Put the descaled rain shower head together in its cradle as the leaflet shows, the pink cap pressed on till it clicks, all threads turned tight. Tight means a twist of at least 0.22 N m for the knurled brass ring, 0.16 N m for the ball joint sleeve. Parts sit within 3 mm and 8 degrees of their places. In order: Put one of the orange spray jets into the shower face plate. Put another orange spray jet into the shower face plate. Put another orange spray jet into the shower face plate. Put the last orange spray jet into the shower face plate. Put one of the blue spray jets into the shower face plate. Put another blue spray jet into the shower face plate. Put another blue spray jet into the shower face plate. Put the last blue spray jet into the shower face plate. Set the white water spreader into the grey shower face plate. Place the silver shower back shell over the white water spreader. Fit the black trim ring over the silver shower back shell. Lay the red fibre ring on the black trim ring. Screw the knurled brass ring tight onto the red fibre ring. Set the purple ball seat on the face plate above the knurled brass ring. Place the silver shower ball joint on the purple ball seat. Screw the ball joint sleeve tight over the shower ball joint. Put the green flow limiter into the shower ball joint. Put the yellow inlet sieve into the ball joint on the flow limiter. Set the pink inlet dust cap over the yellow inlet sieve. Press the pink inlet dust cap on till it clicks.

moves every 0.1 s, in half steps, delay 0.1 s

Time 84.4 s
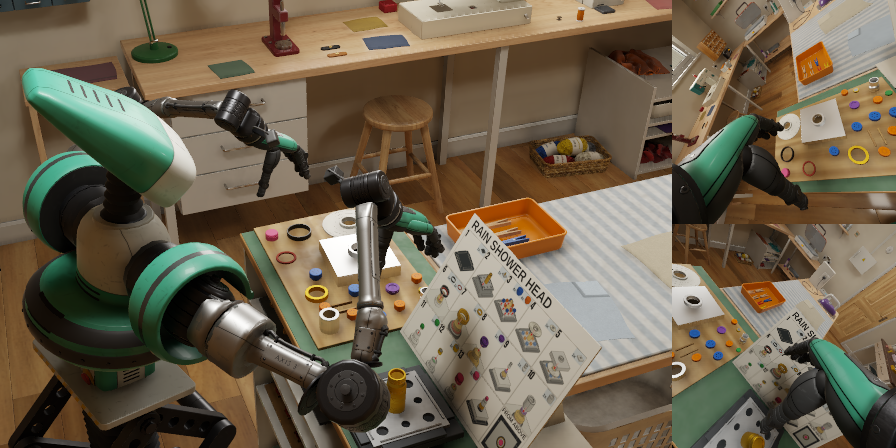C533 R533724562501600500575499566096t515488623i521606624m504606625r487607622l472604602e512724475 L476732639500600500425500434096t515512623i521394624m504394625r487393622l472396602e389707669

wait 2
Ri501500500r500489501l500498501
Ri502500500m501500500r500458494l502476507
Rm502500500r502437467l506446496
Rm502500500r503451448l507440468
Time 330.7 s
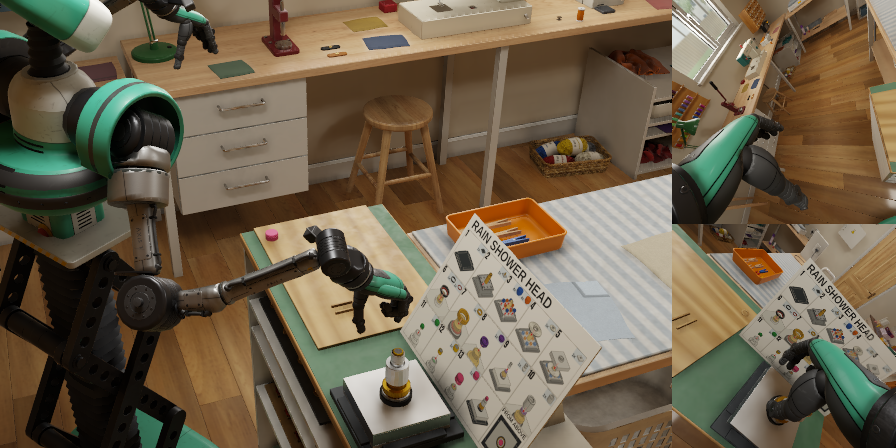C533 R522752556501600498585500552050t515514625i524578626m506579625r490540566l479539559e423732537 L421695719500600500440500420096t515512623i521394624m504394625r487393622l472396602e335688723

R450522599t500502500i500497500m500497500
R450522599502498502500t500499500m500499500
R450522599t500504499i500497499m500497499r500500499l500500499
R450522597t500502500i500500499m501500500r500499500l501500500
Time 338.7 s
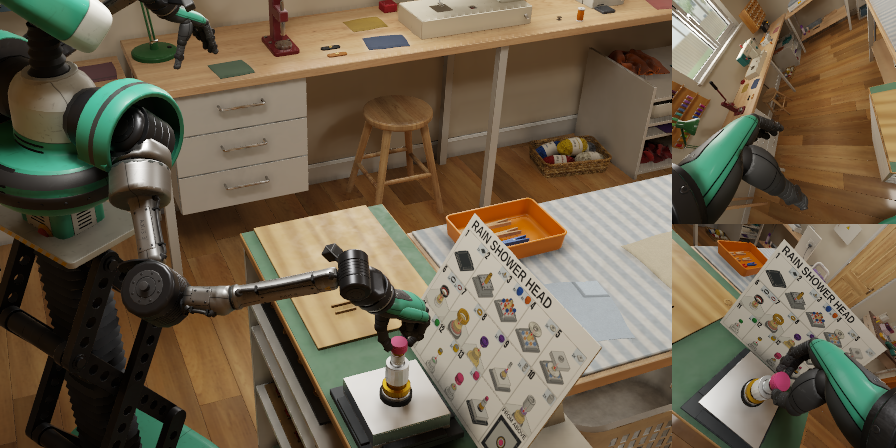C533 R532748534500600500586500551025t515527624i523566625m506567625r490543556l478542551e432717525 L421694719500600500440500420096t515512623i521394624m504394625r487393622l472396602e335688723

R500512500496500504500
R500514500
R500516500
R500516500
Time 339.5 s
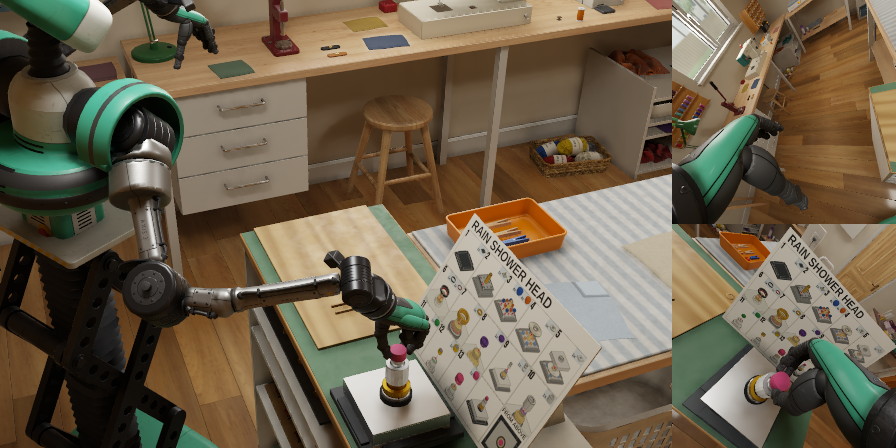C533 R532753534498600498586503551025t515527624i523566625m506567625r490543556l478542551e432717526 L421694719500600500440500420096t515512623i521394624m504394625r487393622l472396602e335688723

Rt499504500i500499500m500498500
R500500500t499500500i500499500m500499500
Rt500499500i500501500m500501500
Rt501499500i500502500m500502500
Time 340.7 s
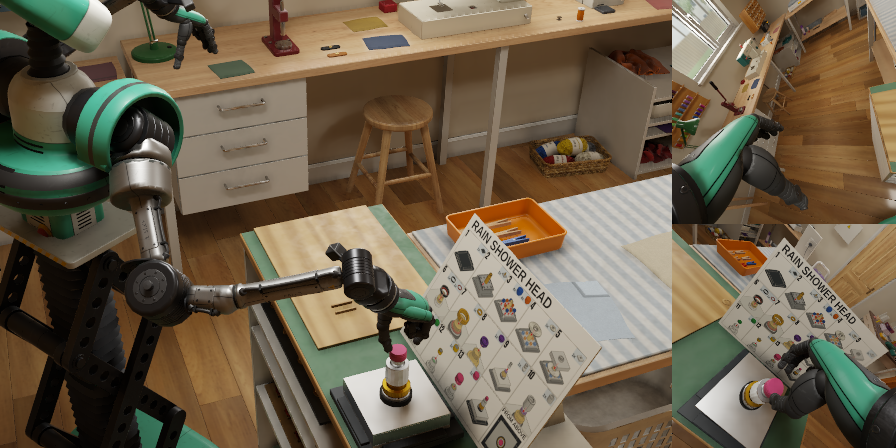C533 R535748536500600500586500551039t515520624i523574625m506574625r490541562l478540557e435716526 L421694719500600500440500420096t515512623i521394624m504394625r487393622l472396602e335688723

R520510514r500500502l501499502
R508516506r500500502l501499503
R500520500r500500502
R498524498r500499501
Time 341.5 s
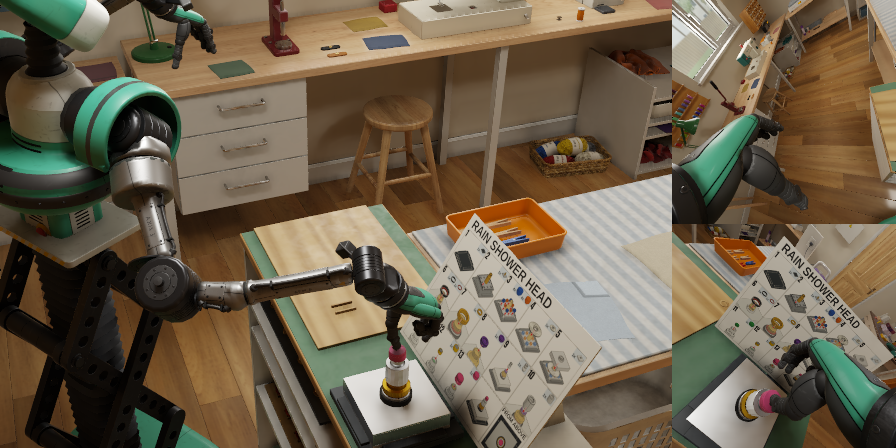C533 R538750538499600499586501552041t514518624i523574625m506574625r490540566l479539560e438716527 L420695719500600500440500420096t515512623i521394624m504394625r487393622l472396602e335688723

hold
Rt502502501
Rt502503501
R500528494
R500516494
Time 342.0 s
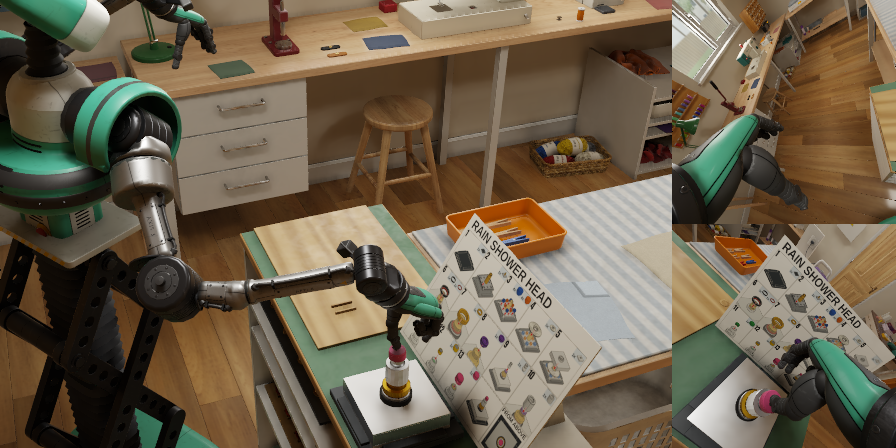C533 R538750538499600499586502552041t514518624i523574625m506574625r490540566l479539560e438716527 L420695719500600500440500420096t515512623i521394624m504394625r487393622l472396602e335688723

R500502492t502503501e486502496
R496490492e486498494
R486486488t502502501
R470486483t500499500
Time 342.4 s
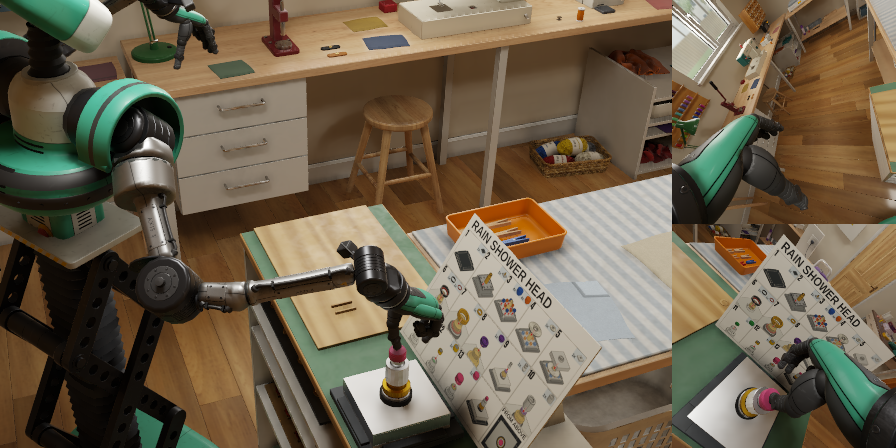C533 R538749537499600499586501551038t516521625i523574625m506574625r490540566l479539560e436715526 L422695719500600500440500420096t515512623i521394624m504394625r487393622l472396602e335688723

R466498481
R476512487t499498499
R490522494
R498528498
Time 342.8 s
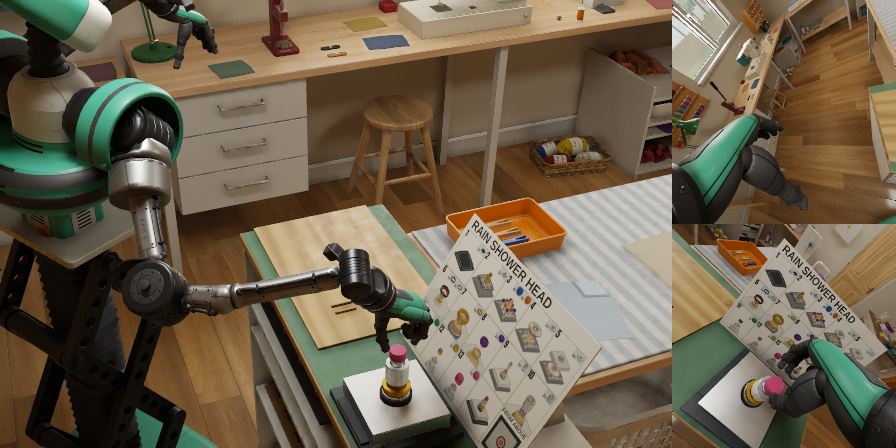C533 R532749534500600500586500551039t516520624i523574625m506574625r490540566l479539560e432717525 L421694719500600500440500420096t515512623i521394624m504394625r487393622l472396602e335688723

R500522500
R500510500
hold
hold
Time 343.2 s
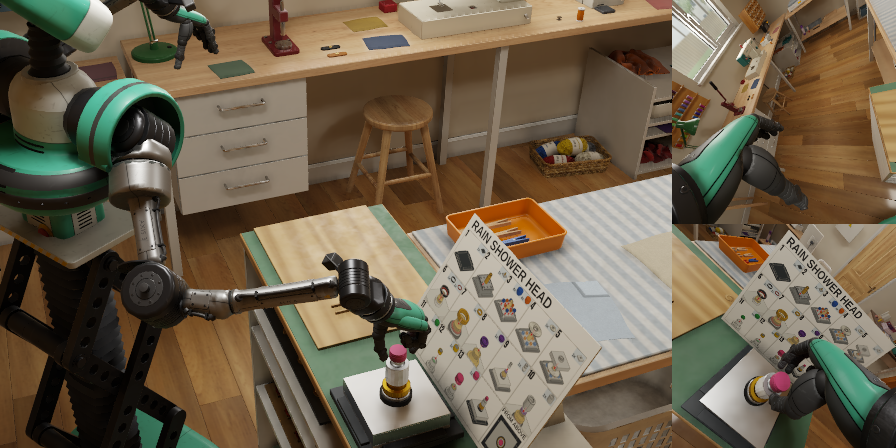C533 R532753534499600500586500551040t516519624i523574625m506574625r490540566l479539560e431718526 L422694719500600500440500420096t515512623i521394624m504394625r487393622l472396602e335688723

hold
Rt499503500i500498500m500497500
Rt499505500i500496500m500495500
R500500500i500496500m500495500
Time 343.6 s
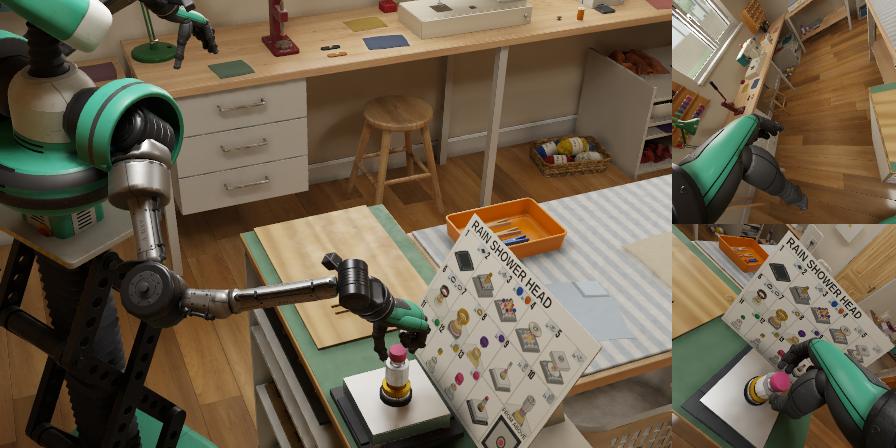C533 R532753534500600500586500551035t515522624i523572625m506572626r490540566l479539560e431718526 L421694719500600500440500420096t515512623i521394624m504394625r487393622l472396602e335688723

Rt500504500i500496500m500495500
Rt500504500i500496500m500495500
Rt500504500i500496500m500495500
Rt500499500i500496500m500500499
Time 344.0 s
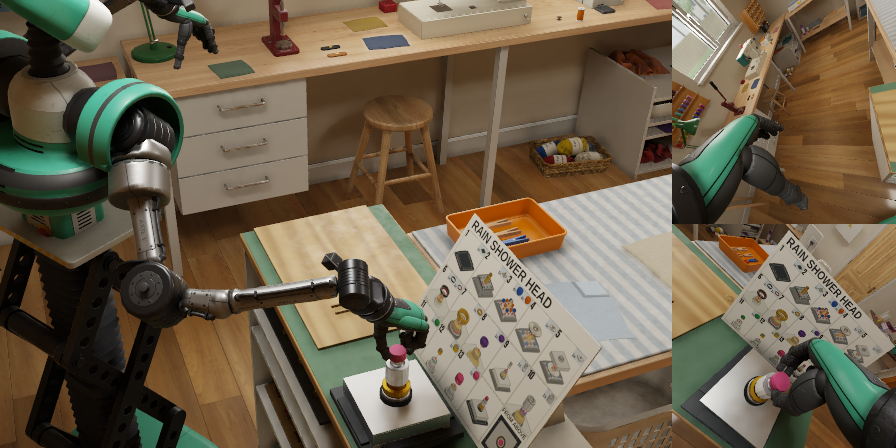C533 R532753534500600500586500551027t515525624i523567625m506567626r490540566l479539560e431718526 L421694719500600500440500420096t515512623i521394624m504394625r487393622l472396602e335688723

Ri500496500m500500499
Rt500501500i500501500m500499500
Rt501507499i500499500m500496500r500500499l500501499
R500496500m500496499r500500497l500500498
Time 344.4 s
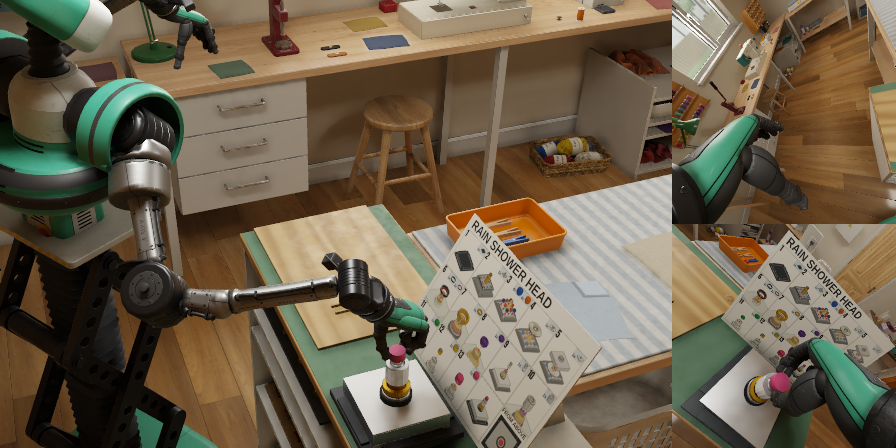C533 R532753534500600500586500551026t515525624i524566625m506567626r490540566l479539560e431718526 L421694719500600500440500420096t515512623i521394624m504394625r487393622l472396602e335688723

R500492500i500498499l500500497
Rr500500497
Rt500505499r500501498l501501498
Rr500501498
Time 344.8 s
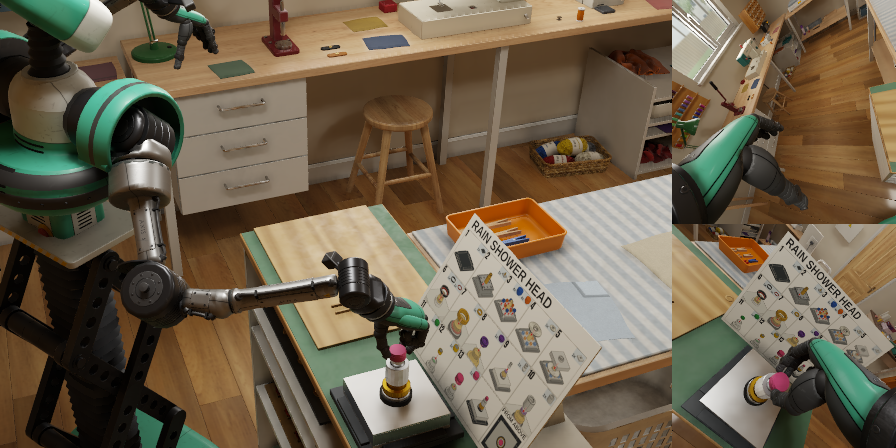C533 R532752534499600500586500551025t516526624i524565625m506566626r490541562l479540556e431718526 L421694719500600500440500420096t515512623i521394624m504394625r487393622l472396602e335688723

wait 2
Rt500502499i500499500m500498499
Rt500499500i500499500m500499500
Ri500501500m500501500
Rt500499500i500502500m500502500
Rt500498500i500503500m500503500
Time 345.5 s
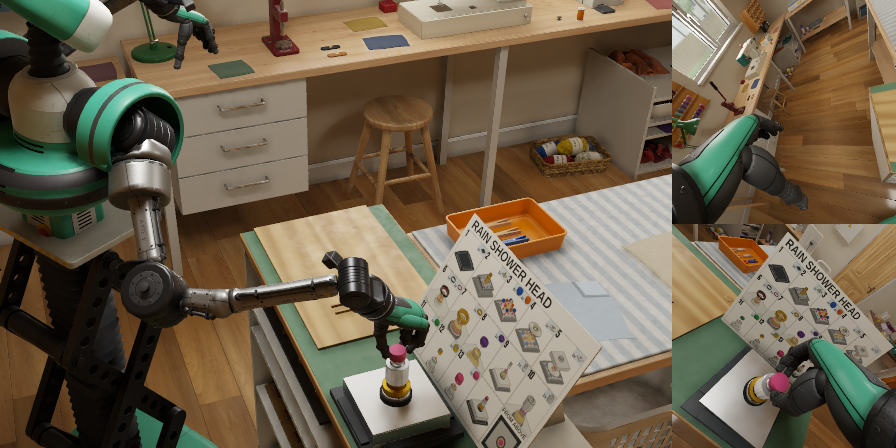C533 R532752534500600500586500551028t515524625i524566625m506568626r490541561l479540556e431718526 L421694719500600500440500420096t515512623i521394624m504394625r487393622l472396602e335688723

Rt500497500i500503500m500503500
R500496500t500495500i500506500m500506500r500500502l500500502
R500490500t500499500i500503500m500502500r500499503
R500476500t500495500i500507500m500506499r500499503
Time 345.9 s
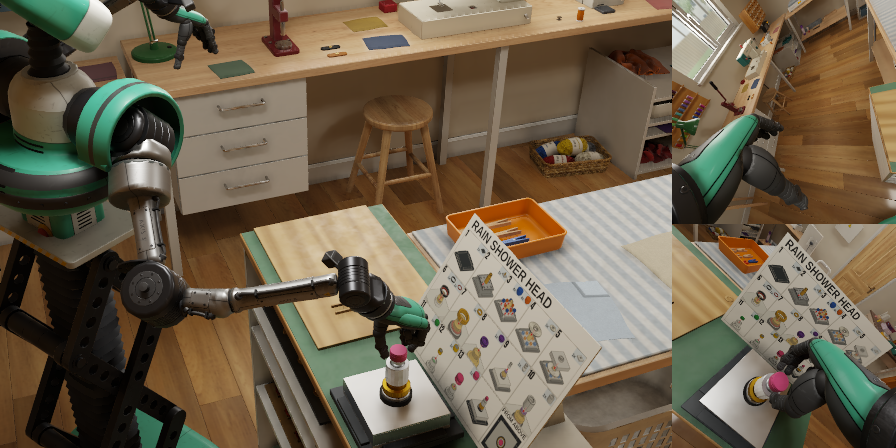C533 R532751534500600500586500551037t515520624i524572625m506573626r490541563l479540557e431717526 L421695719500600500440500420096t515512623i521394624m504394625r487393622l472396602e335688723

R494460502t500490500i500511500m500510499r500500502l500500502
R476442509t500485500i500516500m500515500r500500502
R454430519t500488500m500512500l500499501
R431436530
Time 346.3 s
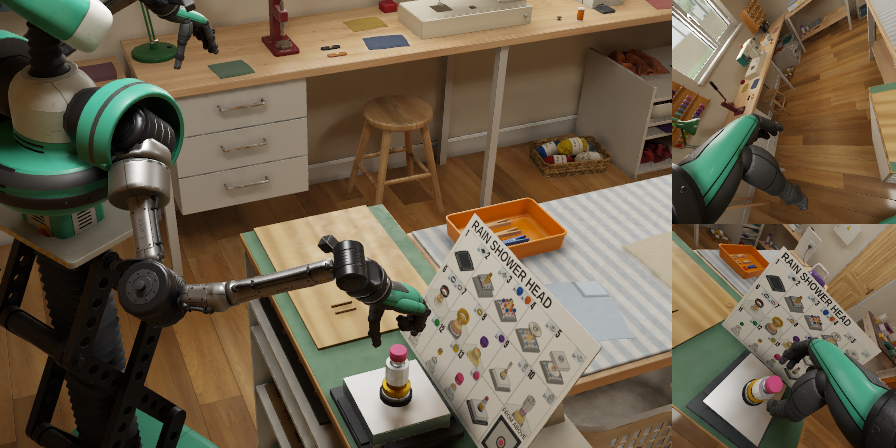C533 R528741536500600500586500551066t515507625i524587625m506587625r490540566l479540559e429716524 L422695719500600500440500420096t515512623i521394624m504394625r487393622l472396602e335688723

R413446536500498500500e442524507
R407456538e440532515
R413462536
R433472530
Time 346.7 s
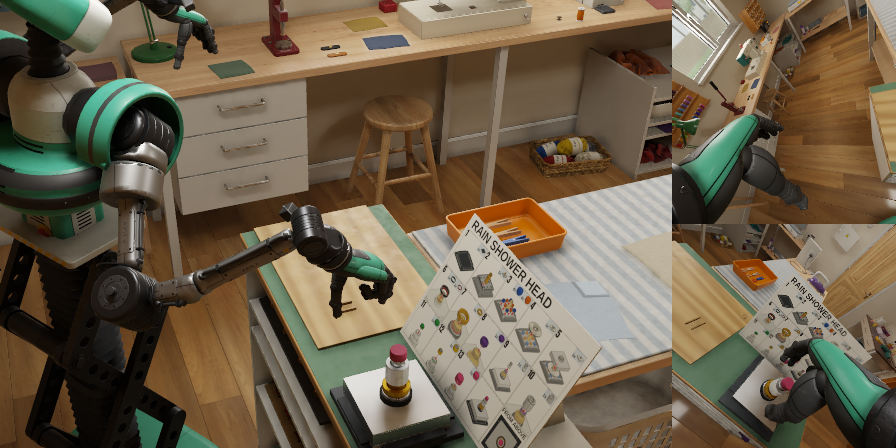C533 R511731543501600499586500552070t515504625i524589625m506589625r490540566l479539559e417720526 L421695719500600500440500420096t515512623i521394624m504394625r487393622l472396602e335688723

R452482519
R476490511502500502500
hold
hold
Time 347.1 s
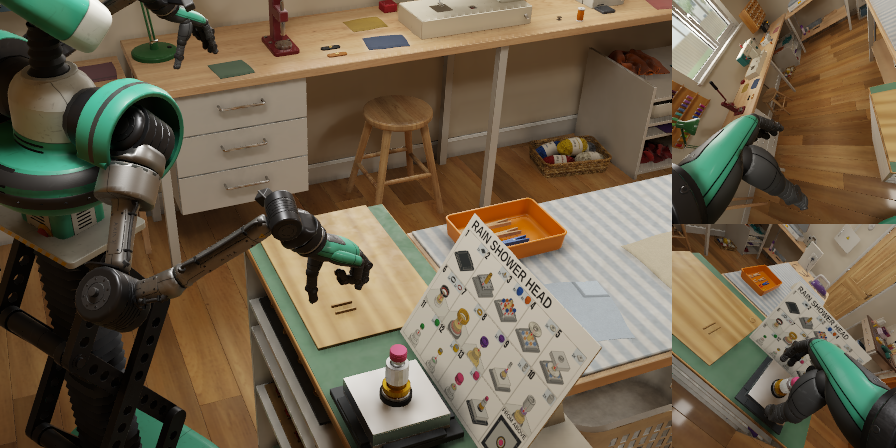C533 R504729546500600500586500552070t515504625i524589625m506589625r490540566l479539559e413721527 L421694719500600500440500420096t515512623i521394624m504394625r487393622l472396602e335688723

hold
hold
hold
hold
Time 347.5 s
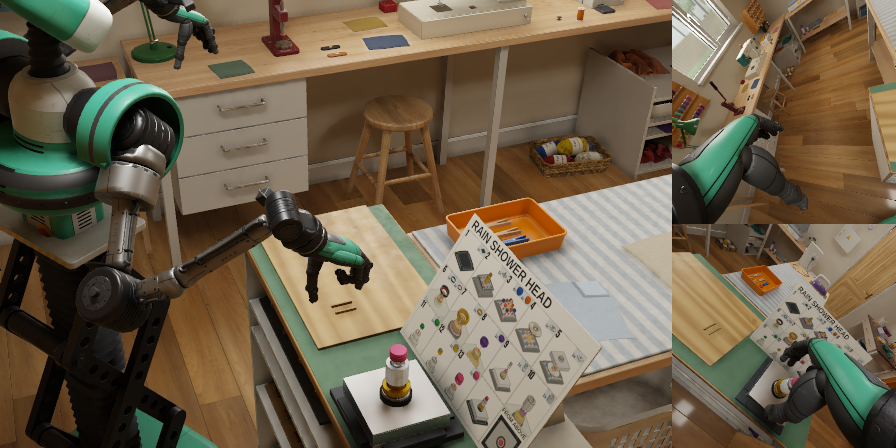C533 R504729546500600500585500552070t515504625i524589625m506589625r490540566l479539559e413721527 L421695719500600500440500420096t515512623i521394624m504394625r487393622l472396602e335688723

hold
hold
hold
hold
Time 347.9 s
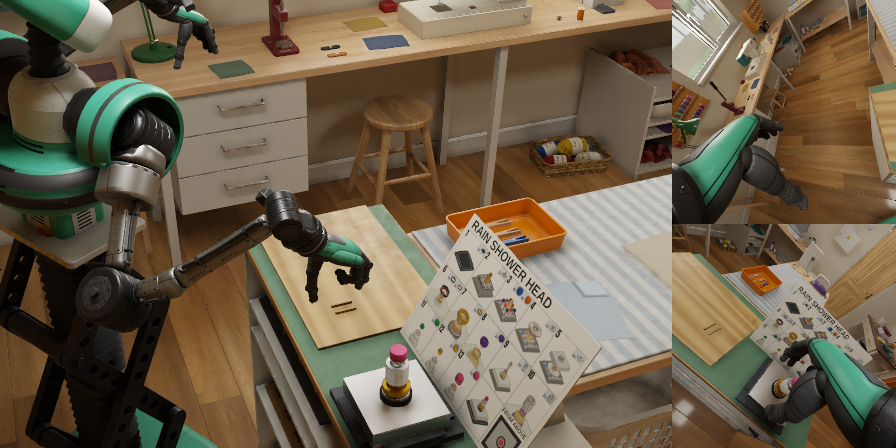C533 R505729546500600500585500552070t515504625i524589625m506589625r490540566l479539559e413721527 L421695719500600500440500420096t515512623i521394624m504394625r487393622l472396602e335688723

hold
hold
hold
hold
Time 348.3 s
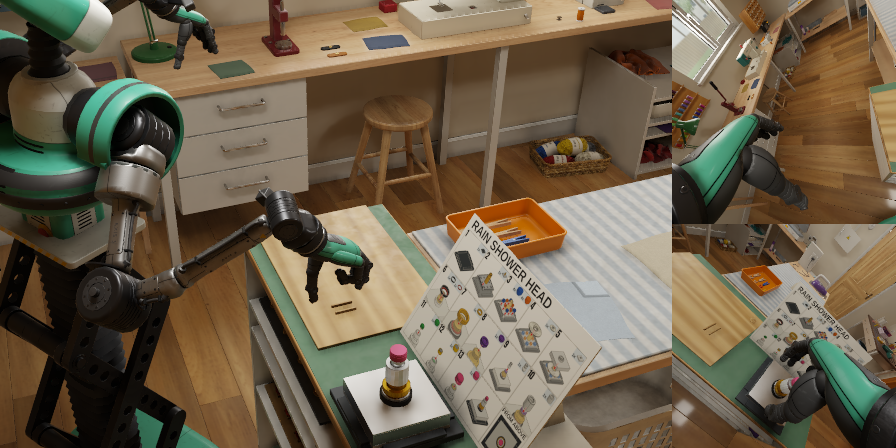C533 R505729546500600500585500552070t515504625i524589625m506589625r490540566l479539559e413721527 L421695719500600500440500420096t515512623i521394624m504394625r487393622l472396602e335688723

done
